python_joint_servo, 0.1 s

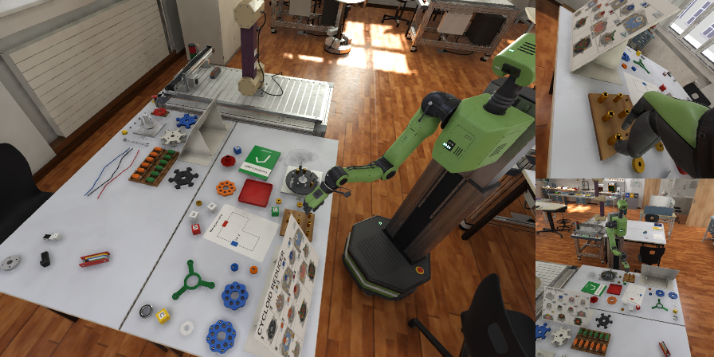R joints 19 0 90 -71 -10, 589 -160 783, 1 -10 -99, 99 14 0, 12, tips 15 28 125, 16 66 125, 6 44 74, -10 41 66. Torso joints 686. Base. Camera 1090 397 1789, -29 -61 -74, -92 40 3
arm.servo_j([0.325, -0.002, 1.568, -1.243, -0.174])
arm.gripper.move(0.012)
arm.move_thumb(0.015, 0.028, 0.125)
arm.move_index(0.016, 0.066, 0.125)
arm.move_middle(0.006, 0.044, 0.074)
arm.move_ring(-0.010, 0.041, 0.066)
torso.move(0.686)
base.move(0.000, 0.000, 0.000)

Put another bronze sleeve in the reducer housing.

arm.servo_j([0.316, -0.002, 1.528, -1.192, -0.174])
arm.move_index(0.015, 0.067, 0.125)
arm.move_middle(0.006, 0.043, 0.073)
arm.move_ring(-0.010, 0.040, 0.066)
